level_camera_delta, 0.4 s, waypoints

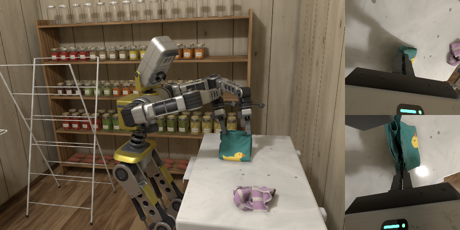R 248 566 1472, 16 93 -33, -21 -30 -93, 5. L 373 564 1447, 7 94 -32, -20 -30 -93, 5. Base. Camera 1535, -1 30 95, 100 4 0

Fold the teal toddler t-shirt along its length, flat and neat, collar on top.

R503505514498500500495 L503506514496500501502 B500500500
